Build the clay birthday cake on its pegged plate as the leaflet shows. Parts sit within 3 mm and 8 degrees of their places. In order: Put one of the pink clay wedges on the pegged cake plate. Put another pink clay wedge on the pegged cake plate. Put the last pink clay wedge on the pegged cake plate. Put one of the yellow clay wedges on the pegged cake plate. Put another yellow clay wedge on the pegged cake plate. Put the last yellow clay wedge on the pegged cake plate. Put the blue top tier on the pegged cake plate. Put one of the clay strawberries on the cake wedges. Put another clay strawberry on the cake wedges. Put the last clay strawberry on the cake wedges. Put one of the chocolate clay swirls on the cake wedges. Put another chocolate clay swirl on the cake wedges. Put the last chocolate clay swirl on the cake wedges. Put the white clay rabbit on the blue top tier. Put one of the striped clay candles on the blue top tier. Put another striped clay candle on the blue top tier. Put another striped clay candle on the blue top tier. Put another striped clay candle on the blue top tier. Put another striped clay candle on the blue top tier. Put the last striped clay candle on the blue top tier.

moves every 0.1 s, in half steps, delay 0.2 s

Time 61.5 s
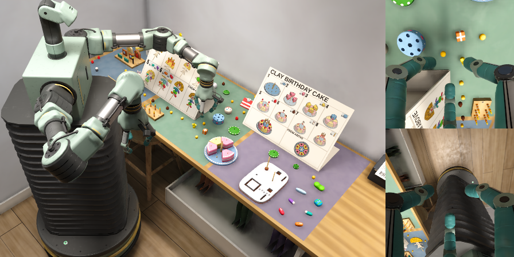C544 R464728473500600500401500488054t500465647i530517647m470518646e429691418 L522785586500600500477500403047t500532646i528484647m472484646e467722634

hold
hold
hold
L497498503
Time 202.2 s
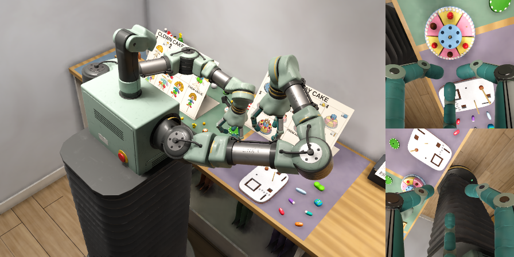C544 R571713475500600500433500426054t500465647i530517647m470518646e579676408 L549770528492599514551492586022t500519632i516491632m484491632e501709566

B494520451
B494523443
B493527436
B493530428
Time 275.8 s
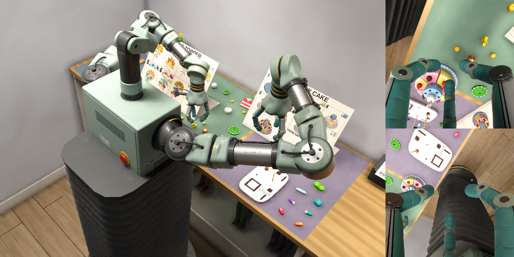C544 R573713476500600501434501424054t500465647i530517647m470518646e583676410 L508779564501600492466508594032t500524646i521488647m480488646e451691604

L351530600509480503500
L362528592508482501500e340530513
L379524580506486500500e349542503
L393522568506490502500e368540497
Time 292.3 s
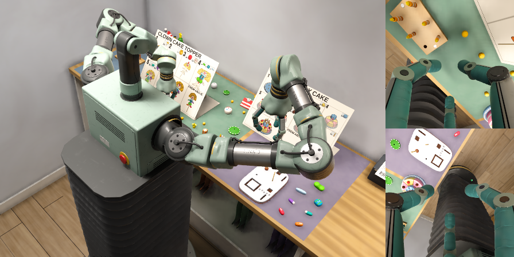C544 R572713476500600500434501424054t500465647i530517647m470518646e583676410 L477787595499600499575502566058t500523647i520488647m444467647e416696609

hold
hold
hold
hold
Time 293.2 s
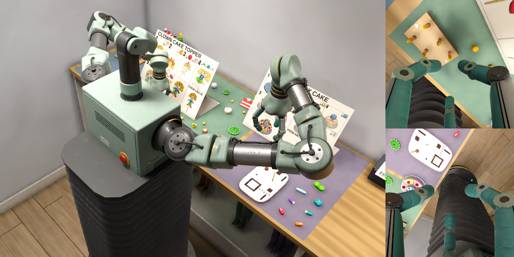C544 R572713476500600500434501424054t500465647i530517647m470518646e583676410 L472791598500600500576500565058t500523647i520488647m444467647e411699608

L498544499
L498528499
hold
hold
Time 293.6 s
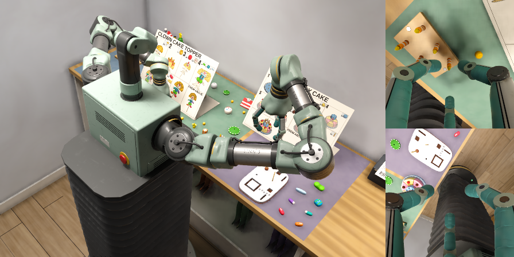C544 R573713476500600500434501424054t500465647i530517647m470518646e583676410 L472799598500600500576500565058t500523647i520488647m444467647e413704609

L499500497
hold
hold
L499498497
L499498496
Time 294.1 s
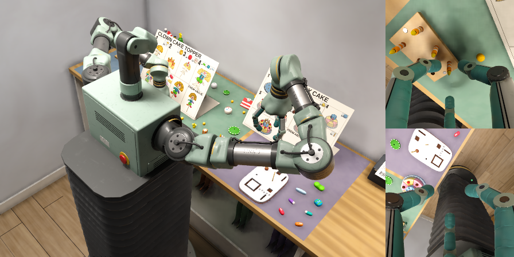C544 R572713476500600500434501424054t500465647i530517647m470518646e583676410 L472800598500600501576499565058t500523647i520488647m444467647e413704609

hold
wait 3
Lt500496501i497502501
hold
Lt500496501
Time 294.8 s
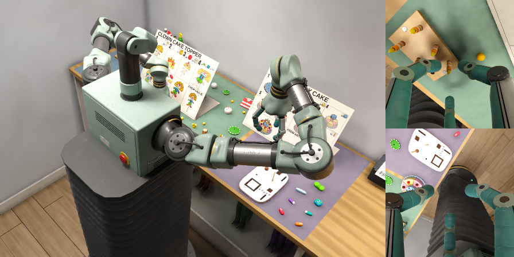C544 R572713476500600500434501424054t500465647i530517647m470518646e583676410 L472801598500600501576499565057t500522647i520488647m444467647e413704609

Lt500496501i497502501
Lt500496500i497502500
Lt500494499i497502500
Lt500493499i497502500
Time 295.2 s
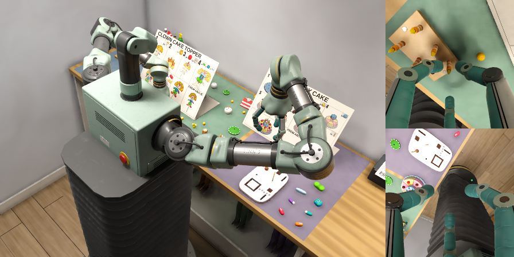C544 R572713476500600500434501424054t500465647i530517647m470518646e583676410 L472801598500600501576499565051t500517648i516490648m444467647e413704609

Lt500493499i496502500
Lt500496499i496502499
Li495503499
Lt500498498i495504498
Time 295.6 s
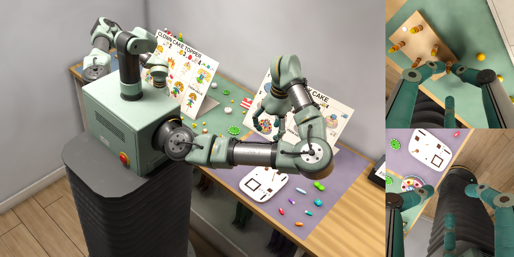C544 R572713476500600500434501424054t500465647i530517647m470518646e583676410 L472801598500600501576499565043t500509647i513492649m444467647e413704609

Lt500497498
Lt500496498
Lt500495498
L499494497
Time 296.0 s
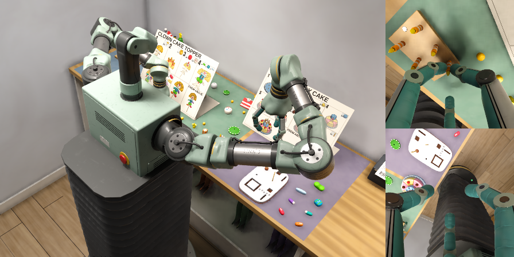C544 R572713476500600500434501424054t500465647i530517647m470518646e583676410 L472801598500600501576500565042t500509647i511493648m444467647e413704609

L499480497t500495499
L499462497
L499434497
L502410494500502500500
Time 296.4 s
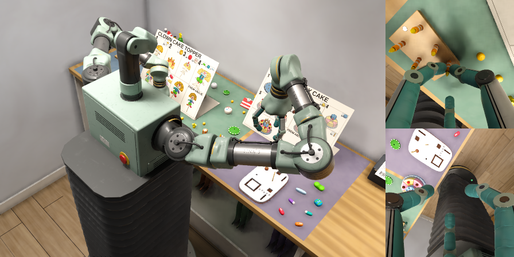C544 R572713476500600500434501424054t500465647i530517647m470518646e583676410 L472800598500600501576500565041t500507647i511492649m444467647e413703609

L523390480500510500500e511436497
L550382457501524503500
L580392430503546503500
L605410406505566504500
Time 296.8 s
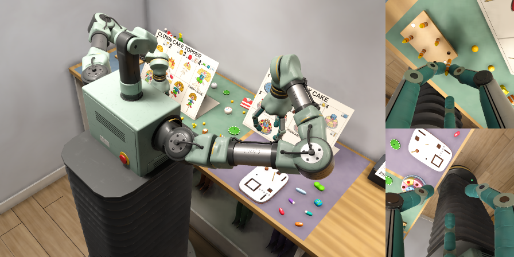C544 R572713476500600500434501424054t500465647i530517647m470518646e583676410 L474787597501600501578499563041t500507647i512492649m444467647e412695608

L619436388506584506500
L626456379506596506500
L629472378506602508500e697460458
L628484380506606508500e694466442
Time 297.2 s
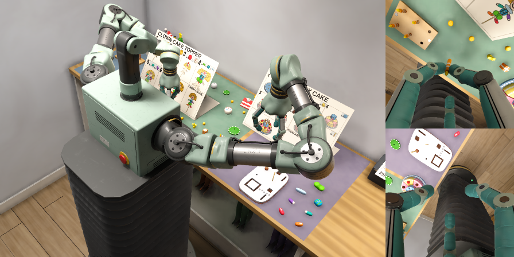C544 R573713476500600500434500424054t500465647i530517647m470518646e583676410 L489774584499600503594500535041t500507647i512492649m444467647e434686607

L629490384505606510500e691472426
L632494388503608509500e680480414
L635496391503606511500
L637498391503604511500
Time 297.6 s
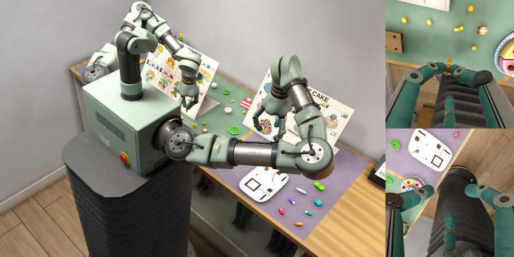C544 R573713476500600500434500424054t500465647i530517647m470518646e583676410 L508772567497600508598505482041t500507647i512492649m444467647e462681598

L631500396503596511500
L624502404503584509500
L610502416501570509500
L593504428500554506500
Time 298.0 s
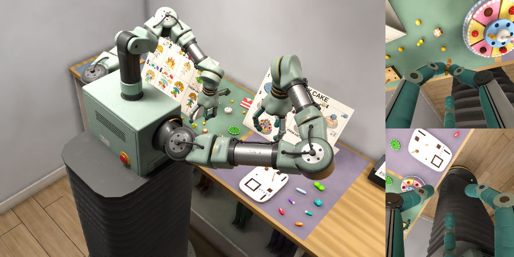C544 R573713476500600500434500425054t500465647i530517647m470518646e583676410 L529772551495599511575511435041t500507647i512492649m444467647e485680582

L576504443501538504500
L557506454499526502500
L537506470
L518510483
